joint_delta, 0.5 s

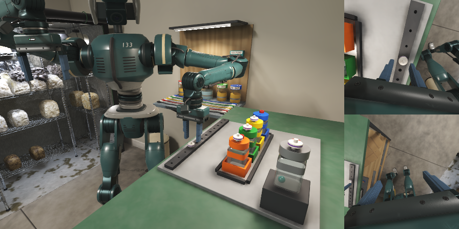R joints 114 37 -88 106 -67 100 -108, 398 -124 316, 0 0 -100, 0 -100 0, 110. L joints 32 78 -44 128 -105 86 12, 327 328 69, 1 0 -100, -55 -83 0, 41. Torso joints 441. Base. Camera 973 294 390, -94 -6 -34, -5 100 -3

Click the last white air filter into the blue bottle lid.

L486488488495476486505500 B500500500
